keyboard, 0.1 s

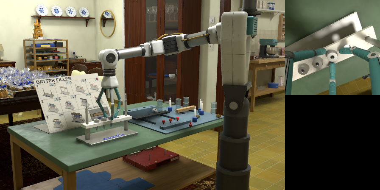R -156 405 1540, 2 100 -1, 97 -2 -26, 36, tips 0 -24 199, 21 12 200, -21 12 199. Base. Camera 507, 0 19 98, 100 0 0

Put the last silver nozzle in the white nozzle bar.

> a3 r13 w5 q1
